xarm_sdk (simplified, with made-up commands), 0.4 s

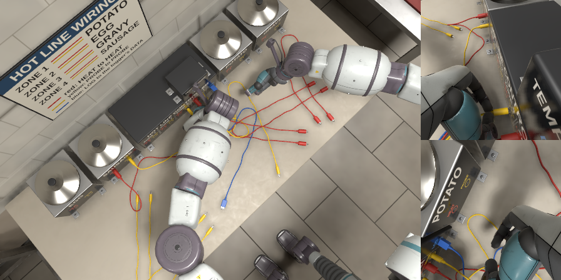R 711 -349 88, 21 87 -45, 5 -47 -88, 12, tips 24 35 133, 26 81 135, 9 54 93. L 808 -166 39, 36 -30 -88, 7 -94 34, 0, tips 24 -49 133, 27 -69 134, 9 -56 79. Base. Camera 539 7 1260, 13 -12 -98, -73 -68 -2
right.set_servo_cartesian([711.1, -348.8, 87.8, -117.0, -8.0, -9.6])
right.set_gripper_position(85)
right.move_thumb(23.9, 35.3, 132.9)
right.move_index(25.9, 81.0, 134.8)
right.move_middle(8.6, 54.3, 92.6)
left.set_servo_cartesian([807.7, -165.9, 39.5, 158.8, -18.5, 11.0])
left.set_gripper_position(0)
left.move_thumb(23.5, -48.8, 133.1)
left.move_index(27.4, -68.9, 134.2)
left.move_middle(9.1, -55.6, 79.0)
base.move(0.0, 0.0, 0.0)

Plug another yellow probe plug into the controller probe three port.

right.set_servo_cartesian([712.2, -349.0, 86.8, -117.0, -7.9, -9.6])
right.set_gripper_position(87)
right.move_thumb(24.0, 35.3, 132.9)
right.move_index(25.6, 80.9, 134.7)
right.move_middle(8.6, 54.4, 91.9)
left.set_servo_cartesian([820.5, -166.4, 40.6, 158.8, -18.8, 11.0])
left.move_thumb(25.4, -54.2, 129.2)
left.move_index(28.6, -63.9, 130.9)
left.move_middle(9.1, -55.0, 82.7)
